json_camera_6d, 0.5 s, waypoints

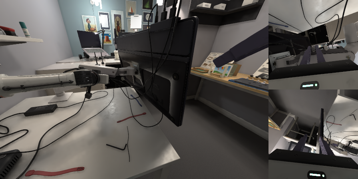R 251 -82 235, -12 27 95, -93 30 -20, 56. L -198 -74 610, 1 -12 99, -100 -8 0, 22. Base. Head 7 26. Camera 400, 0 -90 -44
{"right": {"position": [0.251, -0.082, 0.235], "rotation": [0.337, 0.916, -0.220, -0.934, 0.296, -0.200], "gripper": 0.056}, "left": {"position": [-0.198, -0.074, 0.610], "rotation": [-0.079, 0.990, 0.116, -0.997, -0.080, 0.000], "gripper": 0.022}, "base": [0.000, 0.000, 0.000], "head": [0.122, 0.451]}

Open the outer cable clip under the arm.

{"right": {"position": [0.251, -0.082, 0.235], "rotation": [0.337, 0.916, -0.220, -0.934, 0.296, -0.199], "gripper": 0.056}, "left": {"position": [-0.198, -0.074, 0.610], "rotation": [-0.079, 0.990, 0.116, -0.997, -0.080, -0.001], "gripper": 0.014}, "base": [0.000, 0.000, 0.000], "head": [0.122, 0.451]}
